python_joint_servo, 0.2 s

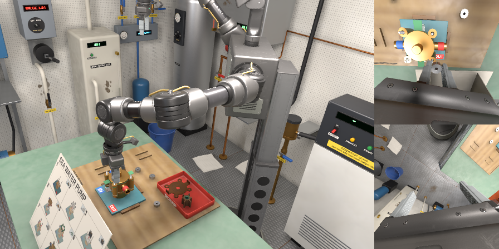R joints 142 8 -142 65 -84 62 126, 573 -242 543, 0 0 -100, 0 100 0, 110. L joints 97 53 -114 85 -73 6 153, 531 468 160, 0 0 -100, -52 86 0, 25. Torso joints 887. Base. Camera 235 1295 909, 4 -86 -51, -99 -9 7
right.servo_j([2.472, 0.132, -2.470, 1.132, -1.460, 1.081, 2.197])
right.gripper.move(0.110)
left.servo_j([1.701, 0.931, -1.987, 1.490, -1.268, 0.099, 2.672])
left.gripper.move(0.025)
torso.move(0.887)
base.move(0.000, 0.000, 0.000)

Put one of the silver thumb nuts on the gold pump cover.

right.servo_j([2.473, 0.135, -2.465, 1.137, -1.460, 1.077, 2.201])
left.servo_j([1.668, 0.903, -1.946, 1.454, -1.281, 0.091, 2.909])
left.gripper.move(0.000)
